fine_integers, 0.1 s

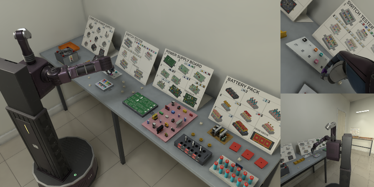R 533 -223 59, 1 0 -100, 94 -34 1, 5, tips 13 26 105, 13 51 105, 5 36 59, -8 34 53, -18 33 48. Base. Camera -810 -1262 1210, 67 39 -64, 46 -89 -6
53305,-22317,5917,25678,17998,125,477,1278,2607,10475,1305,5054,10529,532,3635,5947,-849,3405,5328,-1820,3277,4823,0,0,0

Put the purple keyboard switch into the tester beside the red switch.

48012,-20156,6264,25692,18021,54,0,1293,2920,10415,1318,4736,10420,573,3699,6004,-853,3415,5313,-1797,3276,4815,-8,12,3
